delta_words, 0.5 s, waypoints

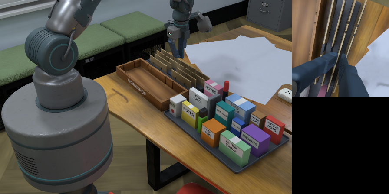R 133 694 1298, 0 100 1, 83 -1 56, 10. Base. Camera 1556, -2 58 82, 100 3 0

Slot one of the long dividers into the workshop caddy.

R down 18 tipaway 0 open 1 B500500500
